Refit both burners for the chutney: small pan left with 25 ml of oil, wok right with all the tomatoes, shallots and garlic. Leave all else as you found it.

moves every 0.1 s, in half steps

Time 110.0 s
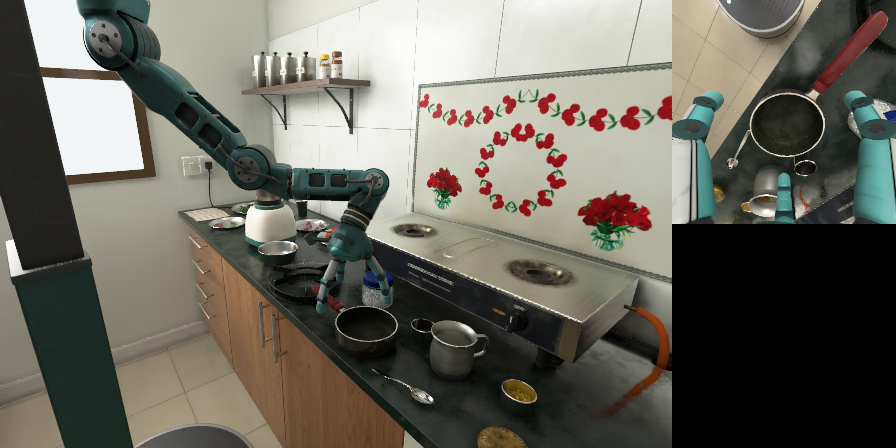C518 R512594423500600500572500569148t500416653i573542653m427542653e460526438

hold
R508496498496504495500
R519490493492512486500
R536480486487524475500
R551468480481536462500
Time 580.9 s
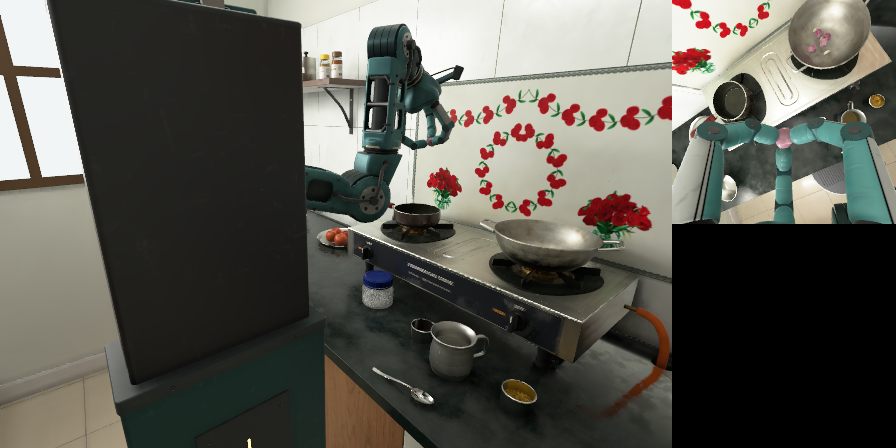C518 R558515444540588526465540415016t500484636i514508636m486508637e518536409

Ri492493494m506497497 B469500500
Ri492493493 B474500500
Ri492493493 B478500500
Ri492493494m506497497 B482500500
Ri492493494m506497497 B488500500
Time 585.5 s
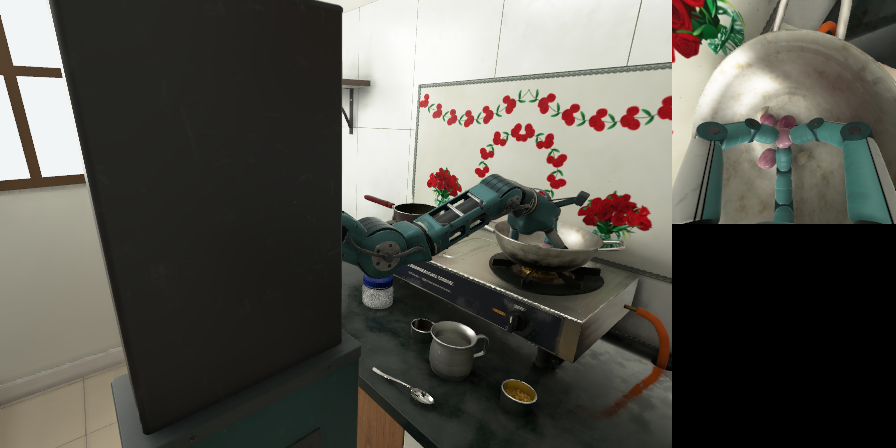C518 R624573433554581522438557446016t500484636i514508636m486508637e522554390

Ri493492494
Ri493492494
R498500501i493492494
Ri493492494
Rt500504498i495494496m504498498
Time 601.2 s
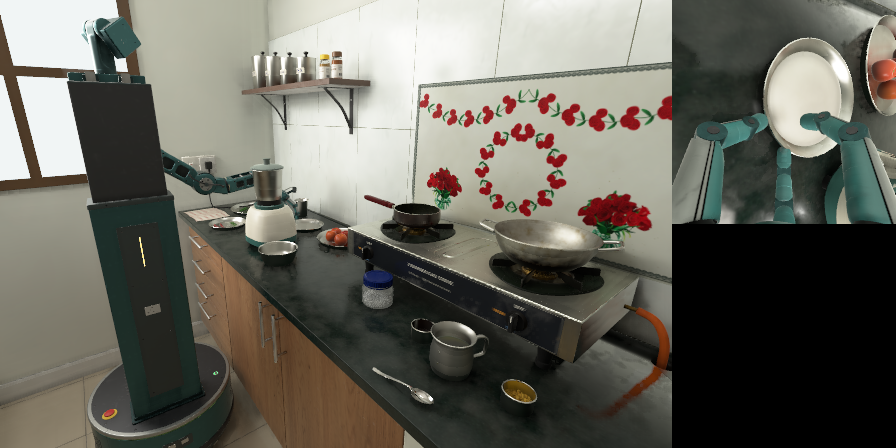C518 R452617642550583476496475403045t500469653i527515652m473516652e368565601

R522498488
R520500488
R514500492
hold
R502500499
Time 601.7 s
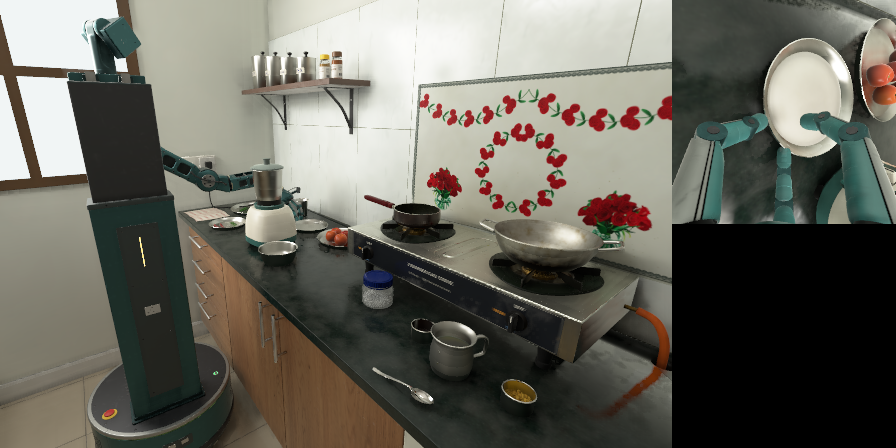C518 R456617640550583476496475403045t500469653i527515652m473516652e371562600

hold
hold
R494500502t500497500i502501500m498501500
R487496506t500491500i507504500m493504500
R484476509i508504500m493504500
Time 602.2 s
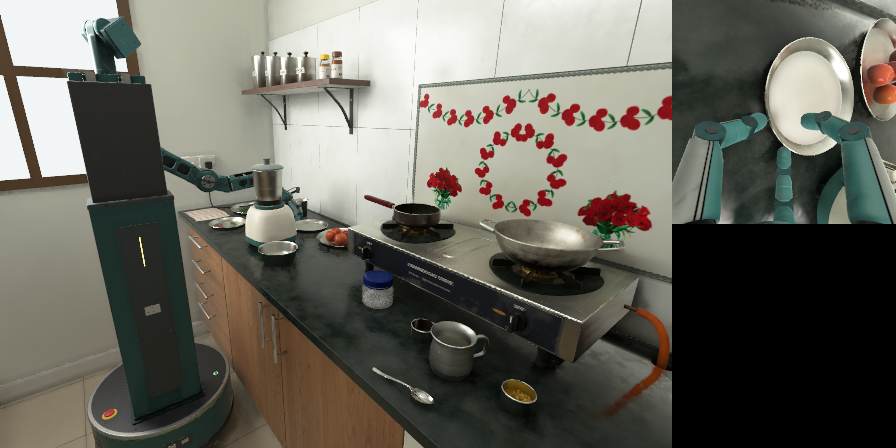C518 R455617640551583476496475403050t500466653i528516652m471517653e370563600

R480454512502500499500
R471430514507500502500
R457418518511500503500
R448414520516500504500
R442414524518500505500
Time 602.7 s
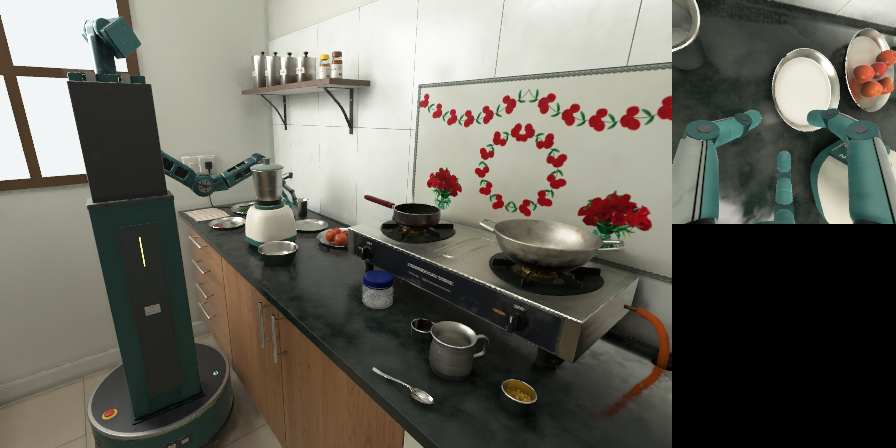C518 R446598645550585484497483402063t500461653i534520652m466520653e366567600

R442416524519500507500
R442416524519500507500
R442416524519500507500
R440414524519500507500
R442414524518500505500
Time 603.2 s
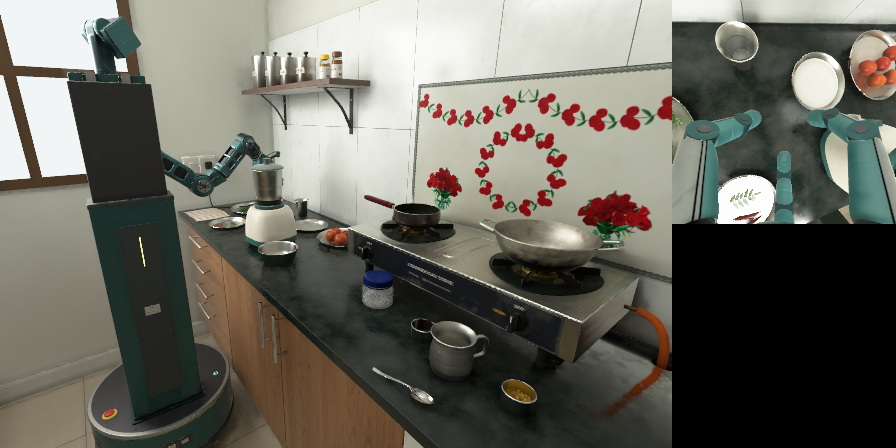C518 R430576652545589499498500400063t500460653i535520652m466520653e364567603

R442416524520500505500
R440416524521500507500
R442416524519500507500
R442416524519500507500
R442416524518500505500
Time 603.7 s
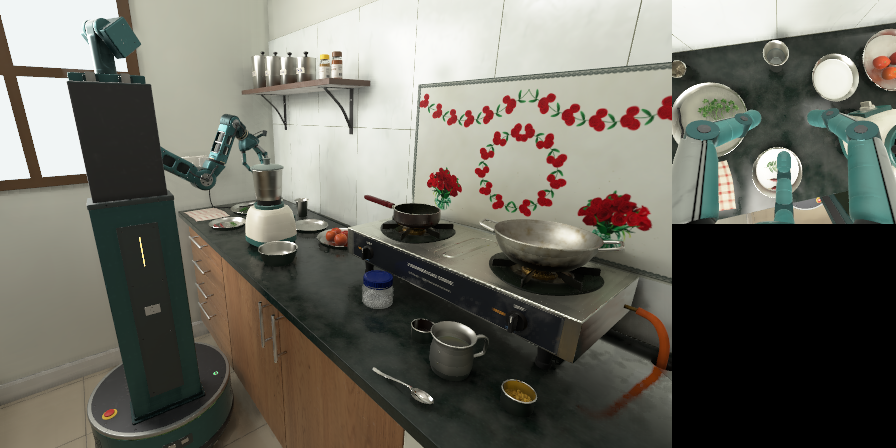C518 R414554658540590516498518402063t500460653i535520652m466520653e365561609

R442416524518500505500
R440416524521500507500
R442416524521500507500
R442416524518498505500
R442418524518498505500
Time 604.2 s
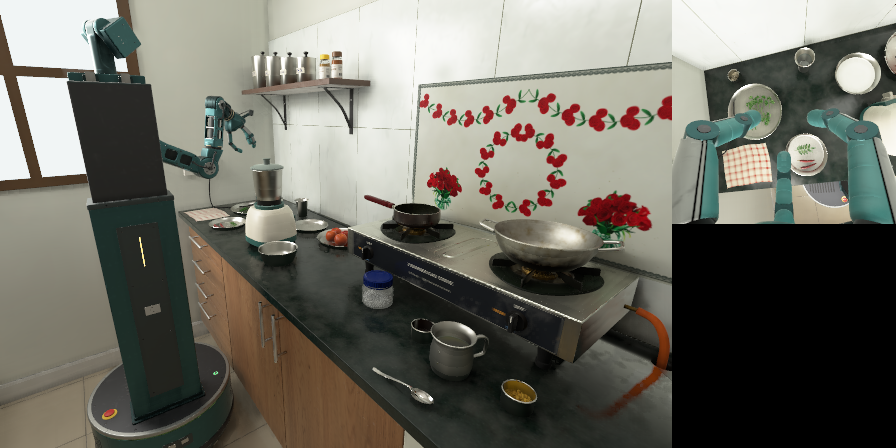C518 R399531665536588532497536407063t500460653i535520652m466520653e366550618

R442418524520500505500
R442418524520500505500
R444420522518500505500
R451432519516500504500
R462448514513498503500
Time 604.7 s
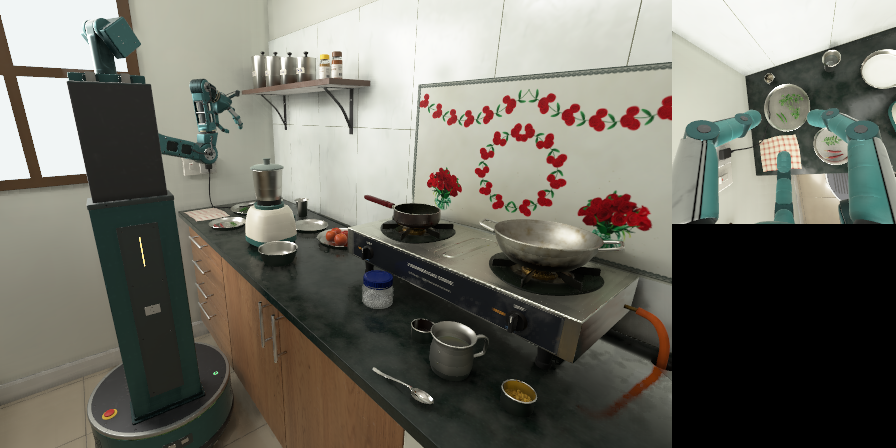C518 R384510672532582547495551414063t500460653i535520652m466520653e362537627

R481472507509498502500
R494490502
hold
hold
hold
hold
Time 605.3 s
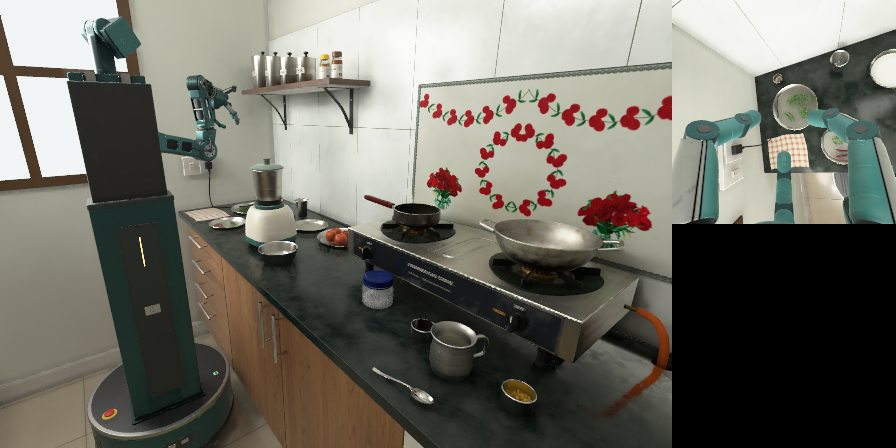C518 R381506673531581550495554416063t500460653i535520652m466520653e362535628

hold
R500502500
hold
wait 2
B499500500
B494500500
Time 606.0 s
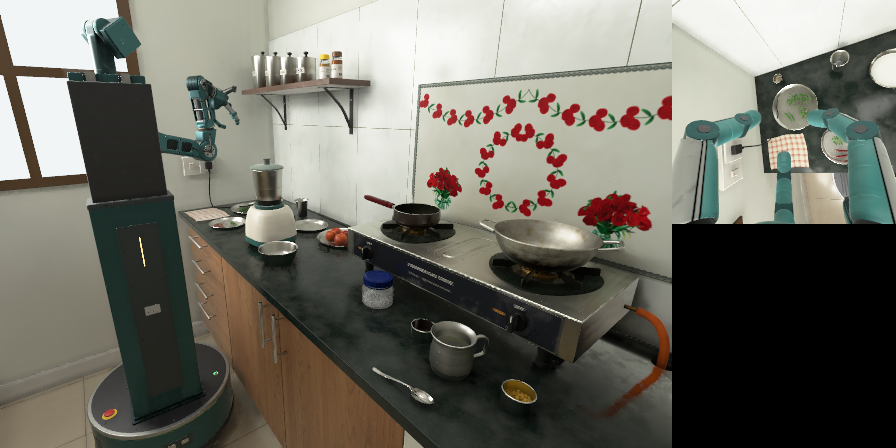C518 R381506673531581550495554416063t500460653i535520652m466520653e362535628

B487500501
B480500501
B474500501
B467500502
B461500502
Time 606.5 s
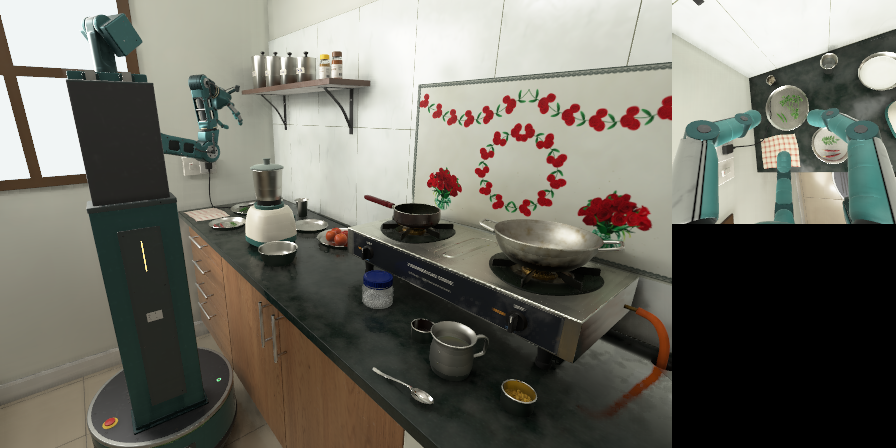C518 R388506662531581550496554416063t500460653i535520652m466520653e368535619

B456500503
R501498498 B450500503
B445500503
B440500503
B437500503
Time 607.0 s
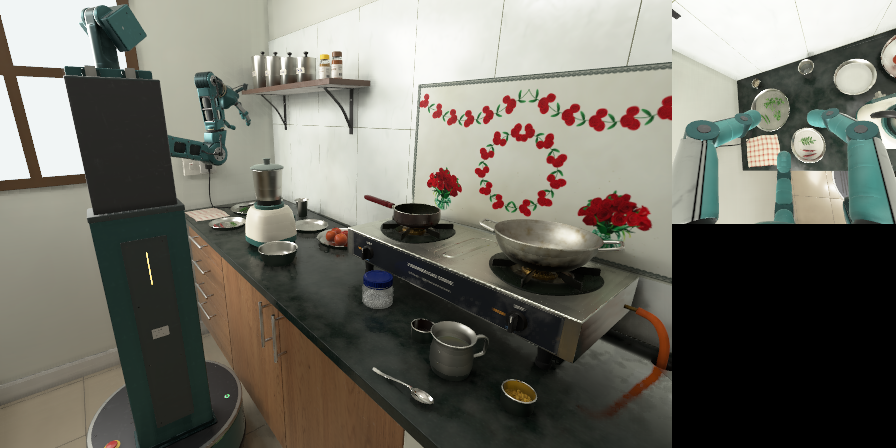C518 R403506638530581551497554416063t500460653i535520652m466520653e383535596

B434500504
B432500504
B429500504
B428500504
B426499504
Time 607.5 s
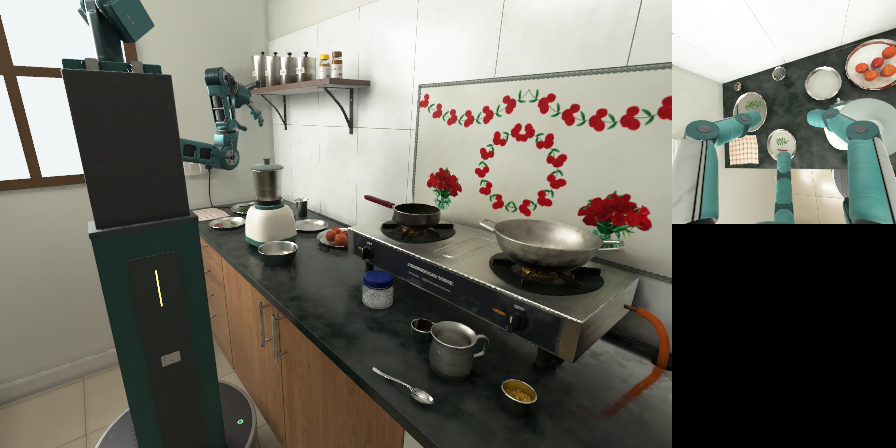C518 R423506608530581551498554416063t500460653i535520652m466520653e403535566

B426499504
B426500502
B428500502
B430500503
B433500504
